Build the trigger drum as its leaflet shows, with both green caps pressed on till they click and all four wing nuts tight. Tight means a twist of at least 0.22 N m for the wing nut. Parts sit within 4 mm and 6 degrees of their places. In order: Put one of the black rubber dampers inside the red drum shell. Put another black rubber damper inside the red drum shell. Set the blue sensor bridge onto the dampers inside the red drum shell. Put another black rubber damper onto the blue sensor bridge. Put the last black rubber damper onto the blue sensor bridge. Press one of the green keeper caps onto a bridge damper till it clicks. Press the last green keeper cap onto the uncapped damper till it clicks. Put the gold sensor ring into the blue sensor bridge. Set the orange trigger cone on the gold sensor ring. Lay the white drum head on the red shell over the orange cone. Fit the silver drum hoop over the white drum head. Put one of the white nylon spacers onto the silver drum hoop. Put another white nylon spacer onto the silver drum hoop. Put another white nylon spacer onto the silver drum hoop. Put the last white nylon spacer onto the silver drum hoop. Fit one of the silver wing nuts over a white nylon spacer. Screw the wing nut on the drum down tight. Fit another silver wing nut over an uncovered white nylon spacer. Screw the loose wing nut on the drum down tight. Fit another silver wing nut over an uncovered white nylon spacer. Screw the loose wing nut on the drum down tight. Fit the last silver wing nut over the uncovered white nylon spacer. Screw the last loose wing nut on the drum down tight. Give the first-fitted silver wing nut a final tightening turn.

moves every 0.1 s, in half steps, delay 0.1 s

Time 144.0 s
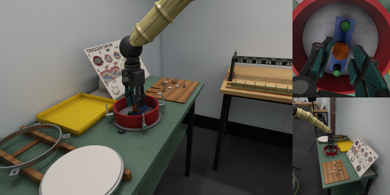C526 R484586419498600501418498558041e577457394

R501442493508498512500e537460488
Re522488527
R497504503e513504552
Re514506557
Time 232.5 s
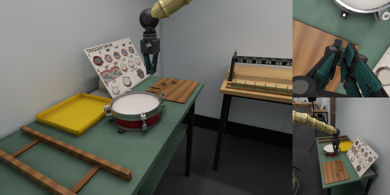C526 R501567461500600500408500538010e606455436

R428500421
R428500421
R428500421
R428500421
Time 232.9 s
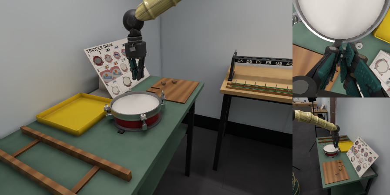C526 R485567444501600500408500538010e593458426

R429500420
R429500420
R428500421
R428502421
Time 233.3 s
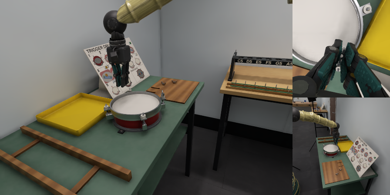C526 R469567427500600500408500538010e580464415

R434508427
R451518447
R471524469
R489522488
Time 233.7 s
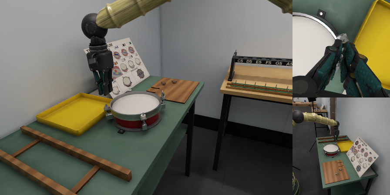C526 R455569412501600501407500538010e569472405

R498514496
hold
hold
R502500501
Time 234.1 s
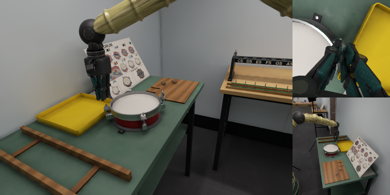C526 R453572410500600500407500538010e567475404

hold
hold
hold
R501506498
R501514498
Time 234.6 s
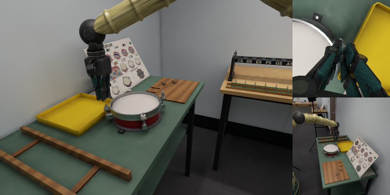C526 R453572411500600500407500538010e567474404

R503522500
R503522500
R503520500
R501516498
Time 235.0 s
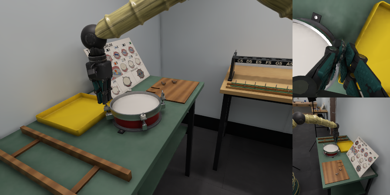C526 R454577411500600500407500538010e567476405

R500514500
R500514500
R500514500
R500512500500508500500
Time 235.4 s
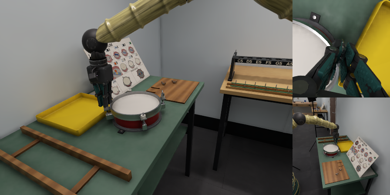C526 R454580411500600500407500538010e566477405

R500506500500546500500
R500506500500586500500
R500506500500606500500
R500506500500612500500
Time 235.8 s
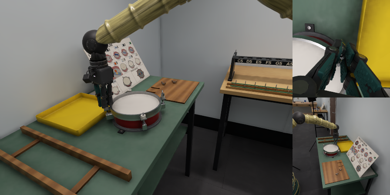C526 R454581410500600500432500573010e565476401

R500506500500612500500e490496457
R500506500500610500500
R500506500500610500500
R500506500500604500500
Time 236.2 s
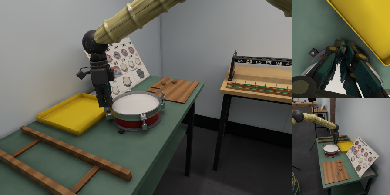C526 R454581410500600500508500600010e563475391

R500506500500566500500
hold
hold
R500506500500502500500
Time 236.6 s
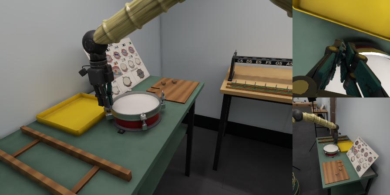C526 R454581410500600500545500589009e562474385

hold
hold
R500506500500500500512
hold
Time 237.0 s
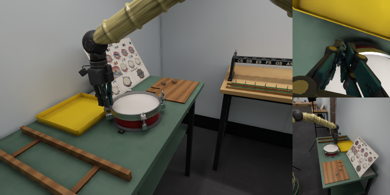C526 R454581410500600500546500589009e562474384

hold
hold
R498502496
R500478497
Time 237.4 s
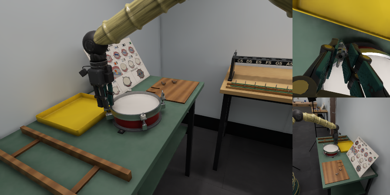C526 R454581410500600500546500589021e562475385

R503456505
R512468529
R520494547500498500479
R521514534498492499500
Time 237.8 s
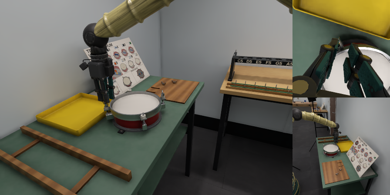C526 R456575414500600501546500589022e564472385

R523520507500486500500
R530512481500484500500
R536502468500482500500
R524500463500482500500
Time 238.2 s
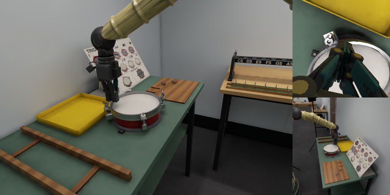C526 R462579414500600500537500593000e567469388

R506500457500482500500
R488502453501482498500
R479500458500484500500
R462498480500484500500
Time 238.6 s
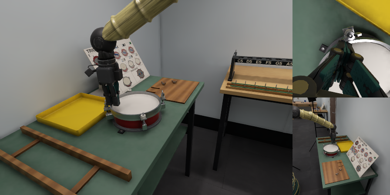C526 R462579405500600500524500597000e568465385

R444500504500482500500
R427502511500482500500
R426502509500482500500
R450502520499482502500
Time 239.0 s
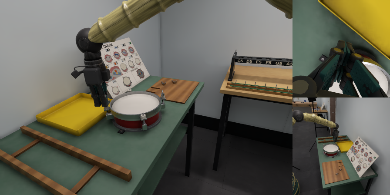C526 R449579405501600500511500599000e562475386

R479500540500482503500
R499498550500482503500
R510498546500482500500
R533500529500484500500
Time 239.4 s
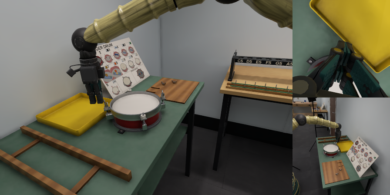C526 R445579413500600500497500600000e558484392

R556500509500484500500
R573498508502482501500
R575498512500482500500
R553498494500482500500
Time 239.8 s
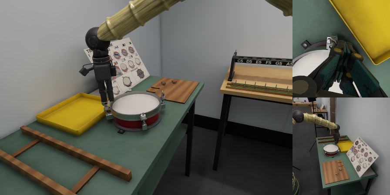C526 R458579417499600500484500599000e565474396

R530500468500482500500
R514500451501482498500
R504500450500484497500
R475500465498484499500
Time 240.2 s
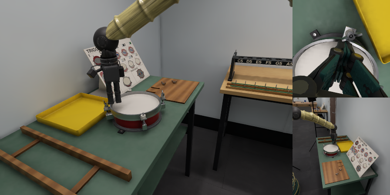C526 R464579410499600501471499596000e570466395

R447500475498482499500
R431500472500482500500
R431502469500482500500
R447500491500482500500
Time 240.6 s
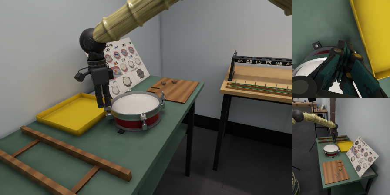C526 R453579404500600500459500591000e565473393

R463500524502484501500
R474500541500484503500
R485500545499482502500
R514500542500482500500
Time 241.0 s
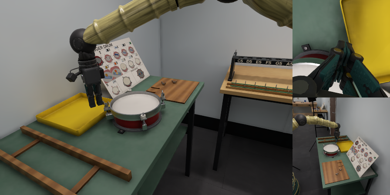C526 R445579408500600500447500585000e559483395

R544500538502482501500
R558496543502482501500
R560496547500482500500
R550500522500484500500
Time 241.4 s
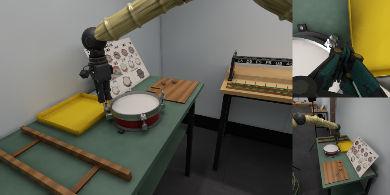C526 R454579417500600500436500577000e564478402

R542502486500484500500
R534498464500482500500
R526498459500482500500
R497498458500482497500
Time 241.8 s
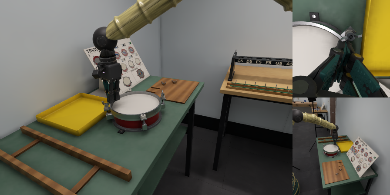C526 R462579415499600500427499568000e571470405

R470502452500482497500
R455504439500482500500
R455502436500482500500
R458498466500484500500
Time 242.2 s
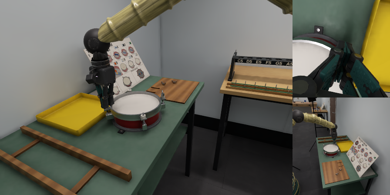C526 R456579404500600500418500558000e568472400

R457500500499484502500
R458500524499482502500
R464500532500482500500
R491500540500482500500
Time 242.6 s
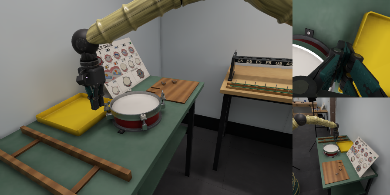C526 R447579404500600500412500547000e562481399

R516498549500484503500
R510486543500490503500
R499478526500496500534
R518484497
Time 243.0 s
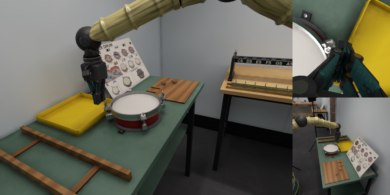C526 R448577413499600500407500538000e563483404

R546492481
R543496484
hold
R498504499
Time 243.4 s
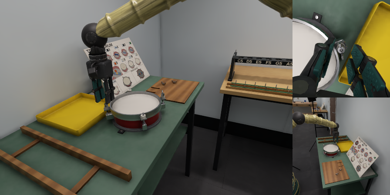C526 R455575411499600500407499538034e567475405

hold
hold
hold
hold
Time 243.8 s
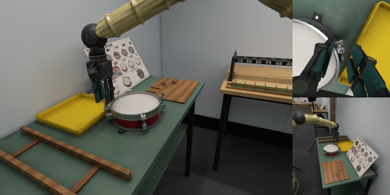C526 R454576410500600500407500538034e567475405

hold
hold
R500514500
R500528500
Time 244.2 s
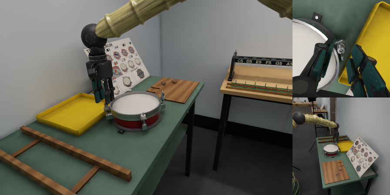C526 R454576411500600500407500538034e567475405

R500530500
R500518500
R501506498
hold
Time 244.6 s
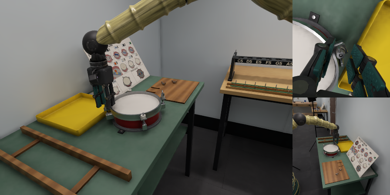C526 R454581411500600500407500538034e566478406

R500500500500500500466
hold
hold
hold
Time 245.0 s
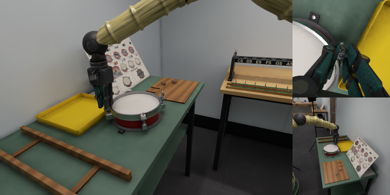C526 R454582411500600500407500538010e566478406

hold
hold
R498498499500508500500
R500498500500546500500
R500498500500580500500
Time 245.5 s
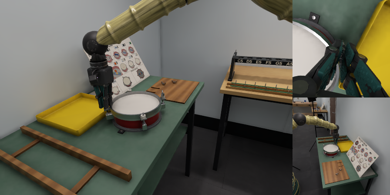C526 R454582411500600500408500540009e566478405

R500498500500562500500
hold
hold
hold
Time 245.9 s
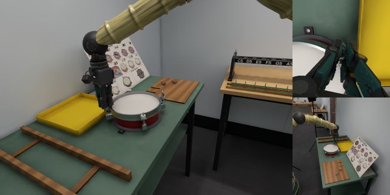C526 R454582410500600500430500572009e565476401

R500498500500542500500
R500500500500582500500
R498500499501598498500
R498500499501592498500
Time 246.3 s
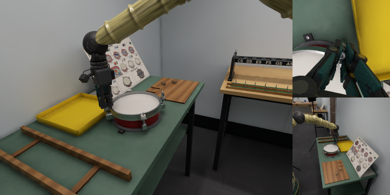C526 R454582410500600500454500589009e564476397

R500500500500558500500
R500500500500524500500
hold
hold
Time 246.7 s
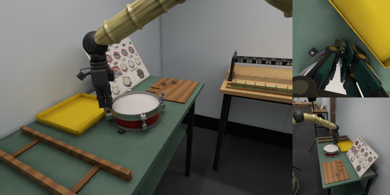C526 R454582410500600500495500600009e563475391

R500500500500502500521
hold
hold
hold
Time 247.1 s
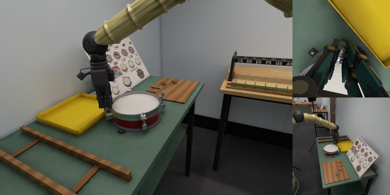C526 R454582411500600500496500600024e563475391

hold
hold
R500480500
R503462503500502500494
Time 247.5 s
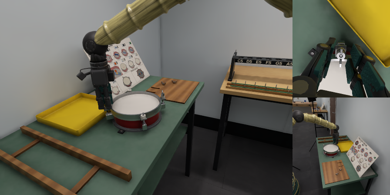C526 R454581411500600500496500600031e563475391

R523454525500504500500
R546462554500506500500
R560474574500506500500
R568488580500508500500
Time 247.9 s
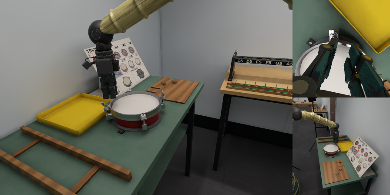C526 R461573418500600500500500600025e568468393

R568498580500508500500
R568498580501508498500
R568500580501508498500
R568498580500508500500
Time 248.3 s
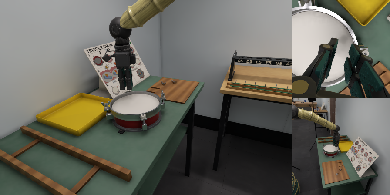C526 R476572436500600500506500600025e578460402

R568498580500508500500
R568498580500506497500
R568500580500508497500
R568500580500508500500
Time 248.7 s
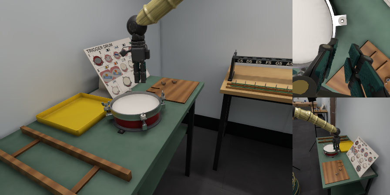C526 R491572454500600500511500599025e587455412

R569498582500508500500
R569498579501508498500
R568498580501508498500
R566500579500508500500
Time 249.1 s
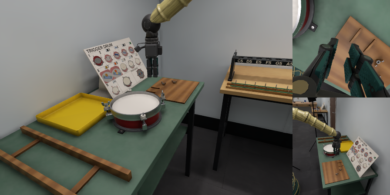C526 R506572471500600500517500598025e597452421

R567500582500506500500
R568500583501506498500
R568498580501508498500
R568500578500508500500
